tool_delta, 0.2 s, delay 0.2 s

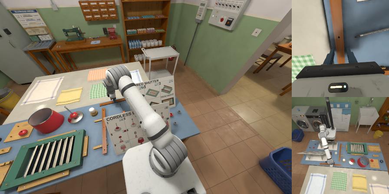R -307 746 613, 0 100 1, 31 1 -95, 40. Base. Camera 772, 0 75 66, 100 0 0

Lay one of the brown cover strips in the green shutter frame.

R500500513 B500500500
